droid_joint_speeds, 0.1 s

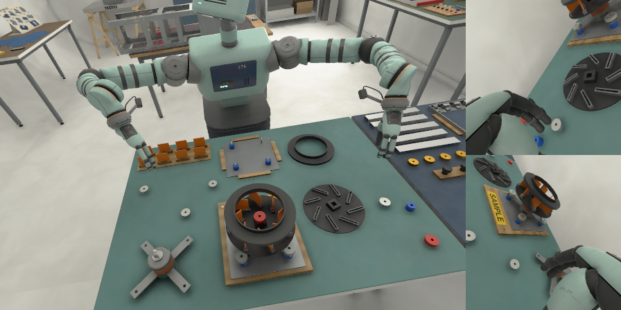R joints 59 95 -29 109 119 -73 25, 530 -328 172, 0 0 -100, 87 50 0, 76, tips 13 -5 105, 20 84 105, 5 83 105. L joints 73 84 -48 91 110 -70 26, 615 363 133, -1 -1 -100, -95 32 1, 40, tips 13 -13 104, 20 -66 105, 5 -65 105. Torso joints 147. Base. Camera 1098 -89 644, -74 3 -67, 13 99 -10

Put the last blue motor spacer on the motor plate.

[0.00, 0.00, 0.00, 0.00, 0.00, 0.00, 0.00, 0.06, 0.000, 0.000, 0.000, 0.000, 0.000, 0.000, 0.000, 0.000, 0.000, 0.25, -0.79, -0.17, -1.27, -0.46, 0.00, -0.01, 0.50, 0.000, 0.000, 0.000, 0.000, 0.000, 0.000, 0.000, 0.000, 0.000, 0.000, 0.000, 0.000, 0.00]
